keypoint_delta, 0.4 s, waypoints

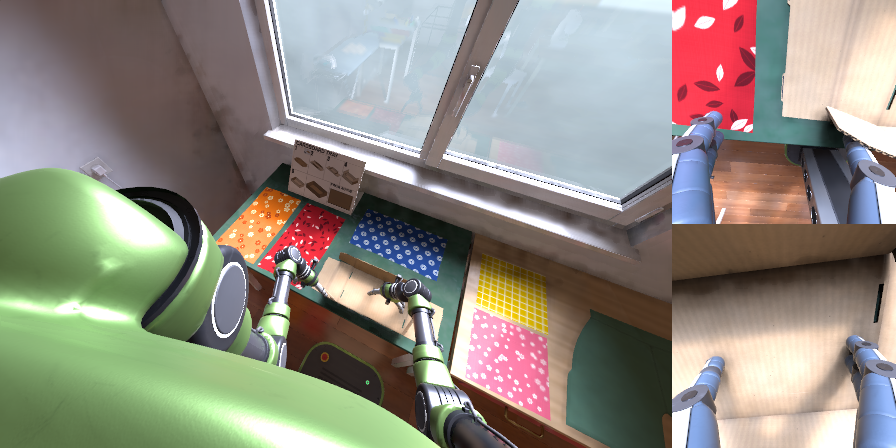R 217 994 274, 0 100 0, 89 0 -45, 126, tips 0 -75 145, 12 74 146, -12 75 146. L -113 967 327, 0 100 0, 89 0 -46, 126, tips 0 75 146, 12 -74 147, -12 -74 147. Base. Camera 1010, 0 83 56, 100 0 0

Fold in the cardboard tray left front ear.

R500505499507500495493501503t500500500i500497502m500495503 L542500524495500502503500497t500499500i500501500m500501500 B500500500
